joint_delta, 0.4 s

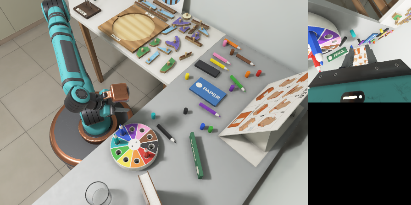R joints 46 -36 134 55 83 -74, 360 -51 140, 62 53 -58, -46 84 29, 34. Base. Camera 704 -513 1027, -22 50 -84, 92 39 -1

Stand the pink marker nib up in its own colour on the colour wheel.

R296506484431361700500 B500500500
